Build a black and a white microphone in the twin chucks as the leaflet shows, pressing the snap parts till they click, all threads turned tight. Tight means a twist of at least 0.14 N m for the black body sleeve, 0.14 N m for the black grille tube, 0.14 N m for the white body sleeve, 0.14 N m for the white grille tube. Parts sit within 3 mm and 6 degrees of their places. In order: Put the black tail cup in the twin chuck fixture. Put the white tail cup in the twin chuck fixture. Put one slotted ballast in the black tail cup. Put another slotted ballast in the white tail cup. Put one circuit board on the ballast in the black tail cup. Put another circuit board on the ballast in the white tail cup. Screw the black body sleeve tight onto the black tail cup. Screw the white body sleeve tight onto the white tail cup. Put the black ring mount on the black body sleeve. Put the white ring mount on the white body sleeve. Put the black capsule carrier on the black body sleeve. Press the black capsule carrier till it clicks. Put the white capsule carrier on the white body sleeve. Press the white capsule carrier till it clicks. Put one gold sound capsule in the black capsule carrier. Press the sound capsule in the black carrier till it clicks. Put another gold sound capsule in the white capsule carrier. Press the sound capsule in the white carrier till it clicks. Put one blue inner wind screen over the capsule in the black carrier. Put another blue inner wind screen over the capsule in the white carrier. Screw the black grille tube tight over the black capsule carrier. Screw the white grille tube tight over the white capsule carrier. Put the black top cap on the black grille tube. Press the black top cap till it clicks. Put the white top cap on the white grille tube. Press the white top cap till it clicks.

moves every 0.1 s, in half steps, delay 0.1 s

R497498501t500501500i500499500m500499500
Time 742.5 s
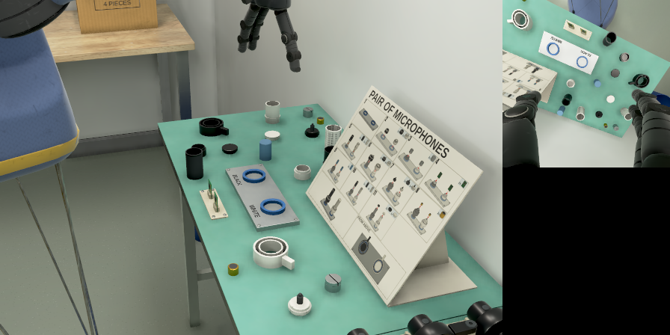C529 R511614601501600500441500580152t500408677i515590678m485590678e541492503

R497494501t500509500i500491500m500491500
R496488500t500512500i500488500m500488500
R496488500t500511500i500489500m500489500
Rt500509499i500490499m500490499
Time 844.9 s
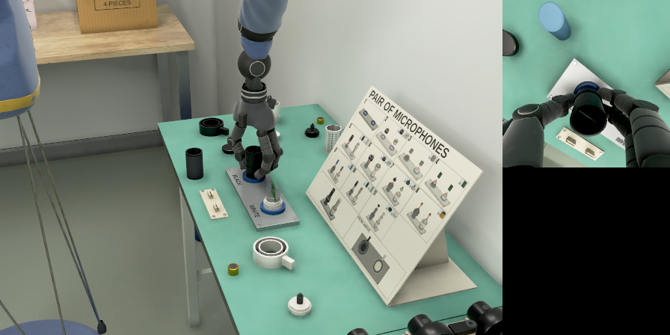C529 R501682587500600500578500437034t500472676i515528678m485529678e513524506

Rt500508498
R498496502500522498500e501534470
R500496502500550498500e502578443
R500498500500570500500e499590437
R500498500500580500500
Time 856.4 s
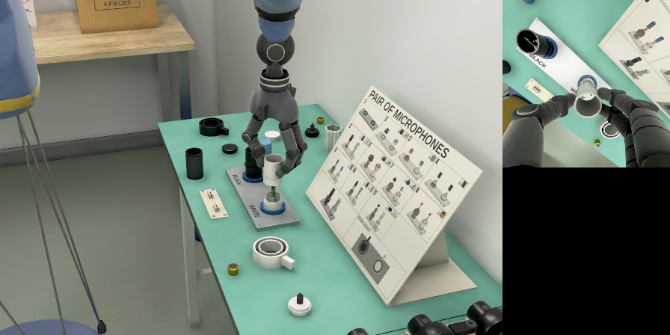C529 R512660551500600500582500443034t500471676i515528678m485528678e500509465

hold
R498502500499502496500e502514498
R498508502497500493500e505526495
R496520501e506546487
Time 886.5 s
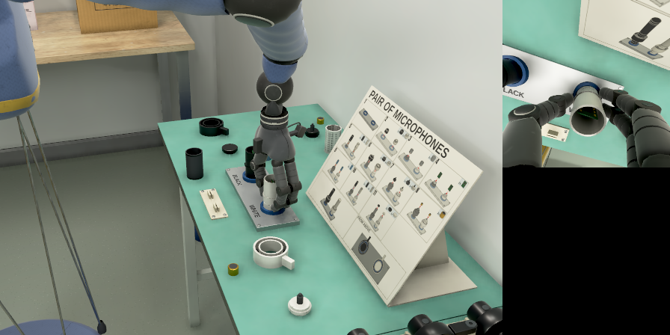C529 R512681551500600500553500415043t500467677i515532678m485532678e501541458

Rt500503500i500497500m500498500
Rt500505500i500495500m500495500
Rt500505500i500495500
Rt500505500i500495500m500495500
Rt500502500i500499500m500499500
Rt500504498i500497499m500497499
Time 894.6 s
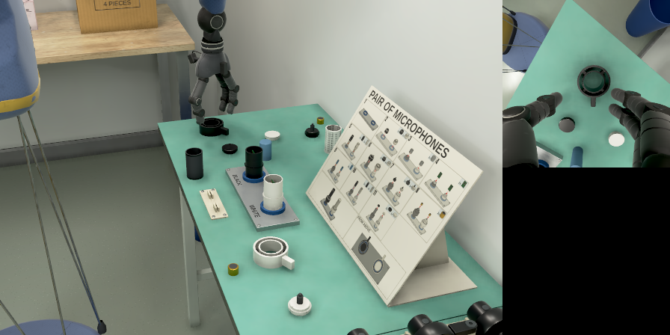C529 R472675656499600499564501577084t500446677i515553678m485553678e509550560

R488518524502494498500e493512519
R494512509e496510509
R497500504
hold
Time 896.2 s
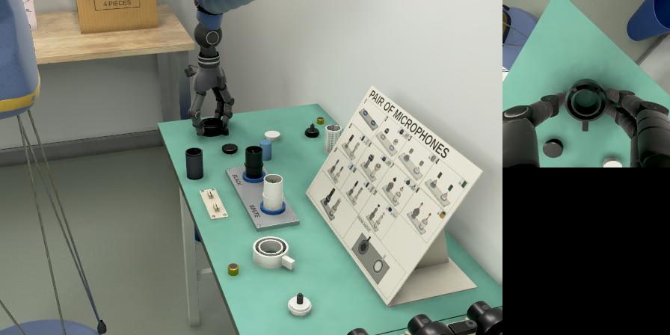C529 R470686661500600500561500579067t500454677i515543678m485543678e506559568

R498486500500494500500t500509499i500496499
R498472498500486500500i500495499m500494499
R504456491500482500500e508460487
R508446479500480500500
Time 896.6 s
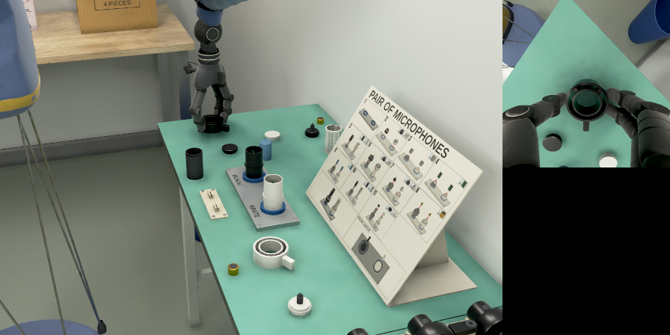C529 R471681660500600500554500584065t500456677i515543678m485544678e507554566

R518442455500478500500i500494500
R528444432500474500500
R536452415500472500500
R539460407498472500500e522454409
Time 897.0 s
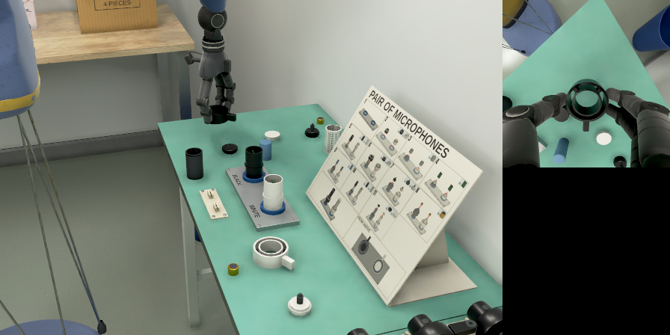C529 R476670646500600501537499593065t500456677i515543678m485544678e512544551

R540466403498472502500e517460406
R540470402498470502500e514466397
R543476398498470500500e512470388
R542476400500470500500e505470391
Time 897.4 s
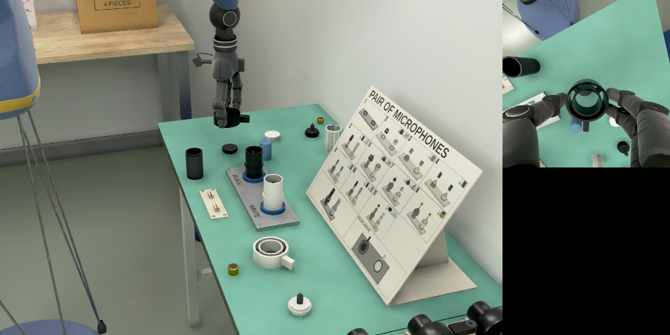C529 R486664624500600501516499599065t500456677i515543678m485544678e515536528

R542480400498472500500e501474392
R540482402498472500500e497482394
R539484405498474502500e492482395
R536488411498474500500e489484403
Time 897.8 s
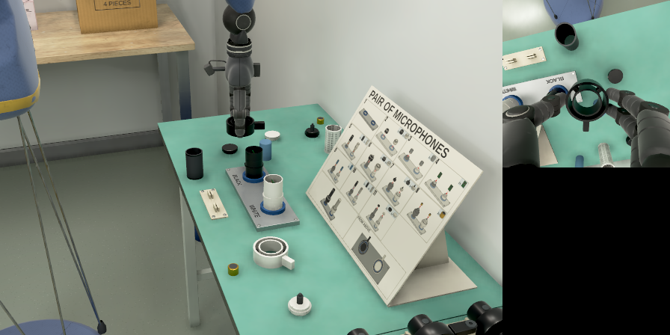C529 R495660602500600501494499600065t500456677i515543678m485544678e514530505

R530494426498476500500e489492423
R525498441500480500500e489494437
R517506460500482500500
R509510475498484500500
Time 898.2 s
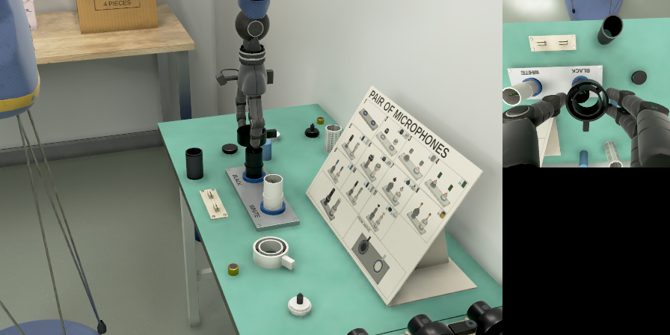C529 R501660588500600501477499597065t500456677i515543678m485544678e511529490

R504504491
R498500500
R496498501
hold
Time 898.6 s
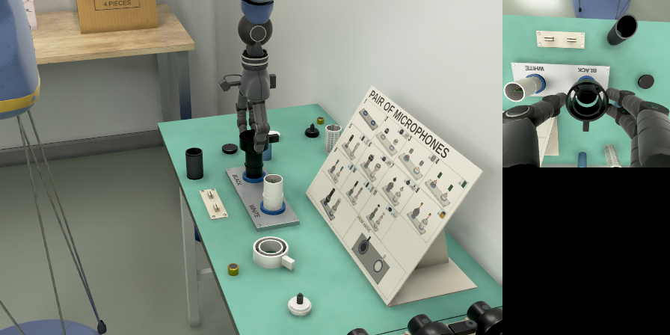C529 R501661586500600500474500597065t500456677i515543678m485544678e511529490

hold
R498502502t500506499i500496499m500495499
R498506502498500500500t500505499m500496499
R498508502i500497500m500496500
R498506502t500504500i500497500m500497500
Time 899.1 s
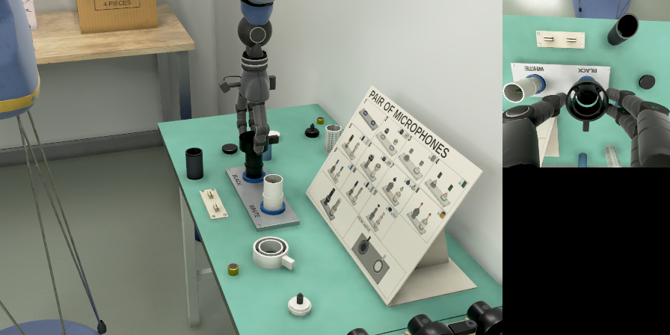C529 R501663586500600499474501597065t500456677i515543678m485544678e512530491

R496504501
R496506501
R498510502
R498514502t500504499
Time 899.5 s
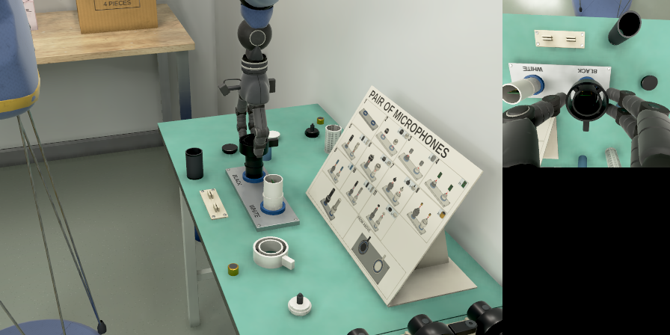C529 R501665586500600499474501597066t500456677i515543678m485544678e512531491

R498520502
R498526500
R498526500
R496522501t500503500
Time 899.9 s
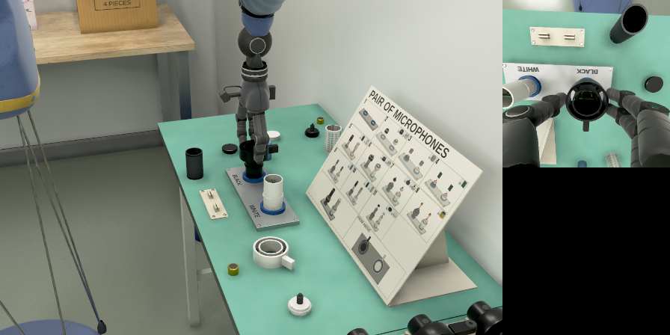C529 R501670586500600499474501597066t500456677i515543678m485544678e512535492

R496514501
R496508499
R498502500e500498502
Re500496502
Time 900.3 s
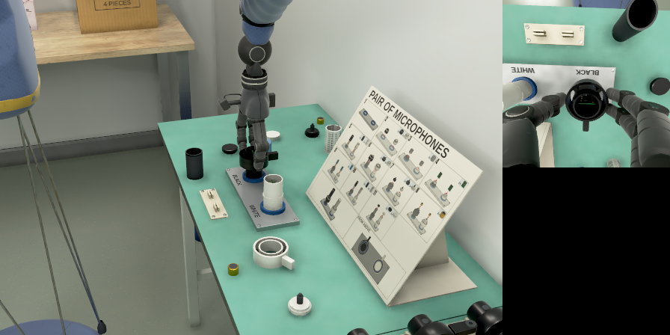C529 R501674586500600499474501597066t500455677i515543678m485544678e513536493

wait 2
Rt500503500i500498500m500498500
Rt500501500i500499500m500499500
Rt500499500i500501500m500501500
Rt500498500i500502500m500502500
Rt500496500i500504500m500504500
Rt500495500i500505500m500505500
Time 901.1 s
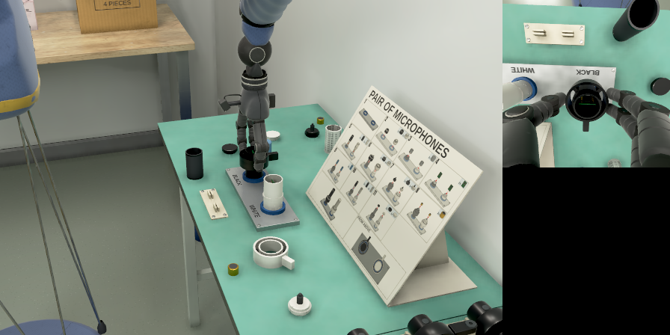C529 R501674586500600499474501597070t500453677i515545678m485546678e513536493

R498498502t500493500i500508500m500507500
Ri500506500
hold
hold
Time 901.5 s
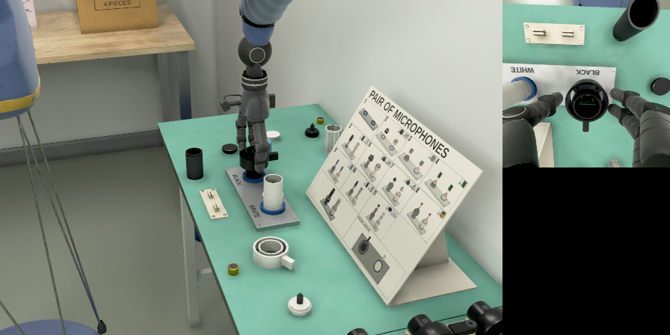C529 R501674586500600499474501597083t500446677i515552678m485552678e513536493

R498494502
R498480502
R498462500500502500500
R497442495500510500500
R499432482500518500500
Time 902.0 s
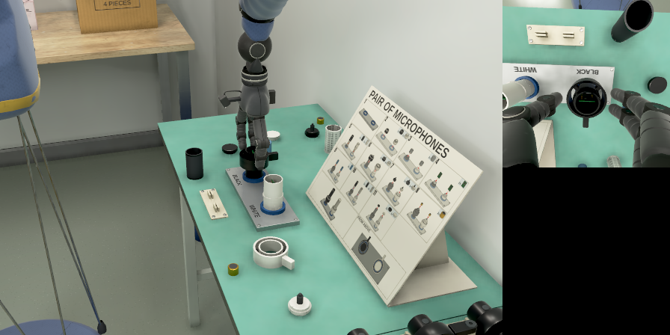C529 R501668586500600499476501597083t500446677i515552678m485552678e512532490

R503438448500522500500e480466429
R508452412498526500500e471474401
R509470392498530500500e463490388
R510484388500534500500e455502378
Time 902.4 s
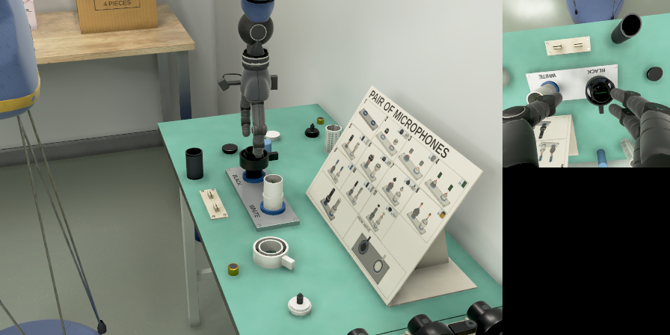C529 R503656572500600499494501600083t500446677i515552678m485552678e505527471

R512498388500536500500e450510381
R510506388498536502500e447518387
R510516390498538502500e444520392
R509524392498538500500
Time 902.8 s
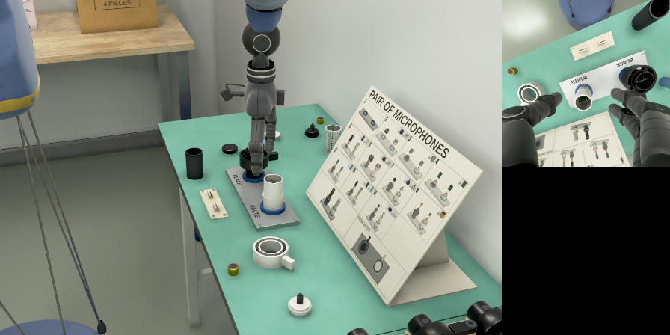C529 R505657547500600500521500598083t500446677i515552678m485552678e493530446

R509532394498538498500
R509540396498538500500
R509544404500534500500e440530424
R507548416500532498500e449526442
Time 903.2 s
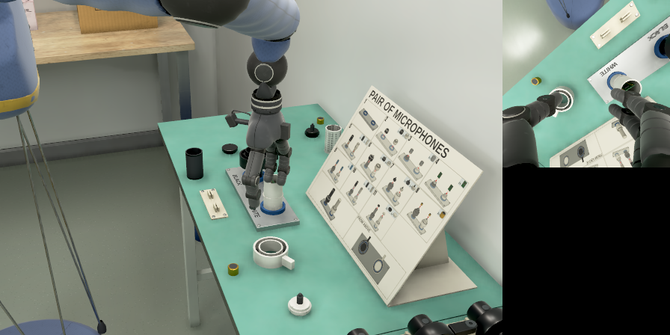C529 R508665523499600500548500588083t500446677i515552678m485552678e480536427

R504546434498532498500
R503540450498530500500
R502532468500524500500e478526476
R501524482500520498500e483530481
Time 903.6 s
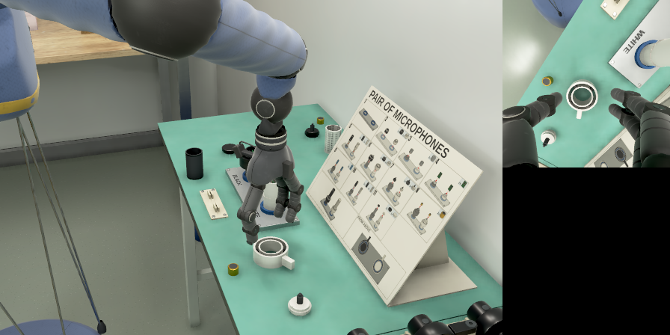C529 R509676510499600500567500574083t500446677i515552678m485552678e473541419

R497512491500512498500
hold
hold
hold
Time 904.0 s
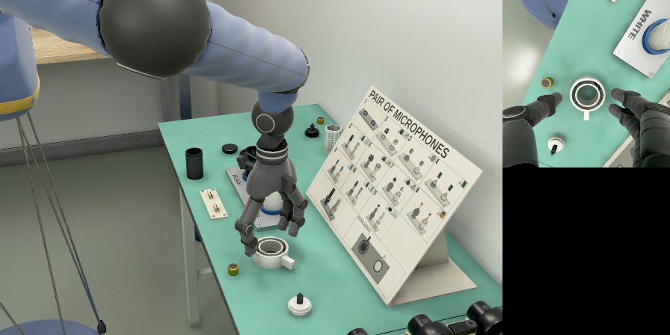C529 R509678508500600501572500569083t500446677i515552678m485552678e472544418

R497510504t500504500i500496500m500496500
R499524504t500505500i500495500m500495500
R500530502
R498526502t500505500i500495500m500495500
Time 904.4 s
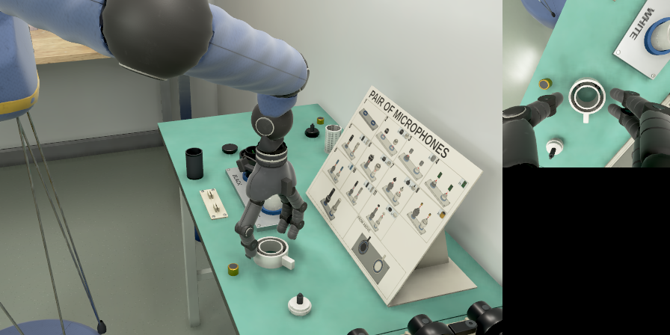C529 R510682508500600500572500569077t500450677i515549678m485549678e473545420

R496516501t500505500i500495500m500495500
R498508502t500505500i500495500m500495500
Rt500505500i500495500m500495500
R498498502t500500499i500495500m500495500
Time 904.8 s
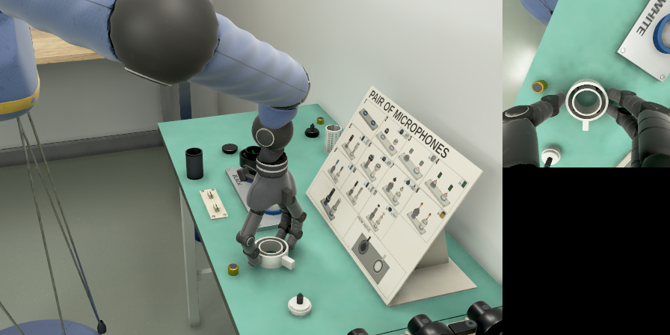C529 R510686508500600500572500569067t500454677i515544678m485544678e474547420

Rt500501500i500499500m500499500
Rt500505499i500498499m500498499
R498494502498498500500t500509499i500496499m500496499
R498484502498488500500t500509499
R497470506500476500500i500495500m500494500
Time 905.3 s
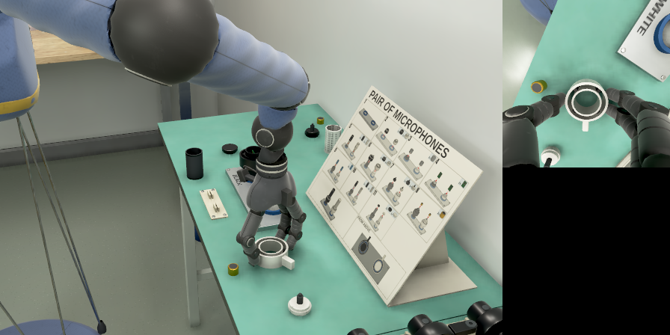C529 R510686508500600500571500571065t500456677i515543678m485544678e474546420

R498456520500468500500i500494499
R500446536500462500500m500494499
R500436557500456500500
R499428571500454500500e537470543
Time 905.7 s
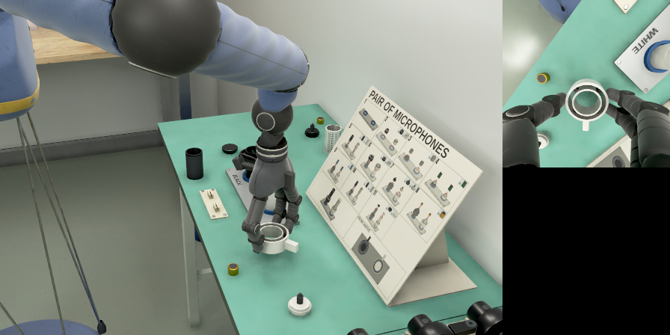C529 R510676514500600500550500586065t500456677i515543678m485543678e477543423

R501426586500452500500e548464559
R501428596500450502500e553462566
R503440598500452502500e554468573
R503458594500454500500e551474576
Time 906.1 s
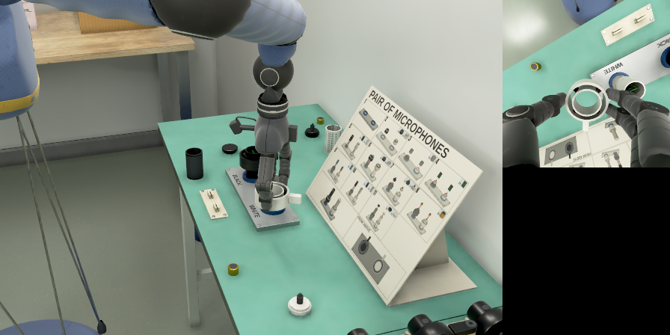C529 R511661533500600500515500599065t500456677i515542678m485543678e488534437

R503480584500456500500
R502502565500460500500
R501516541500464500500
R500518522500472500500
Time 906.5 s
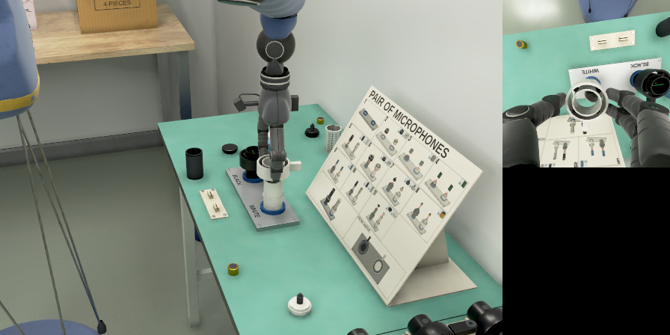C529 R512659549500600500483500599065t500456677i515543678m485543678e497532451

R499512508502484498500
hold
R496496501
hold
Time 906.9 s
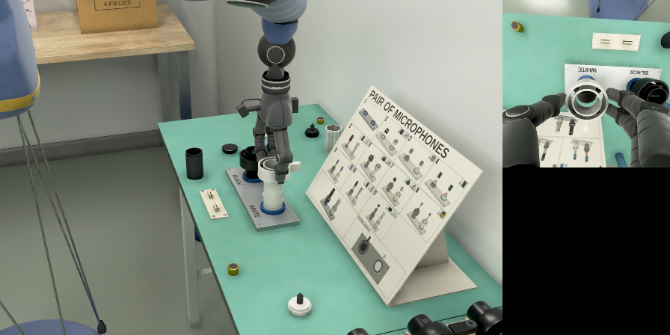C529 R512661551500600500473500596065t500456677i515542678m485543678e498533452

hold
hold
R498504500498502500500t500506499i500496500m500495500
R496508499498504500500t500505499m500496500
